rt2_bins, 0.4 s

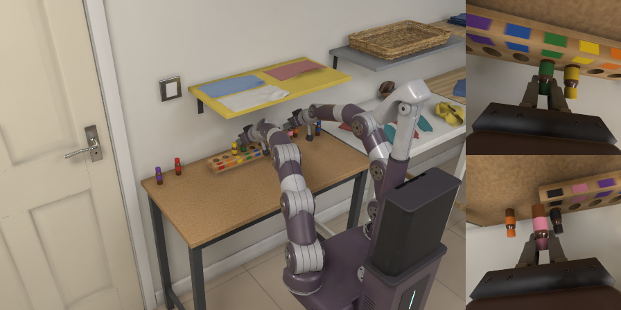R 652 -232 108, 77 0 -63, 0 100 0, 22. L 702 -14 76, 77 0 -64, 0 100 1, 22. Base. Camera -606 872 1027, 71 -45 -54, -55 -84 -2

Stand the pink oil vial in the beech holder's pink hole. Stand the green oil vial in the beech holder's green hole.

0 128 128 128 128 128 128 204 127 128 128 128 128 128 154 128 128 128
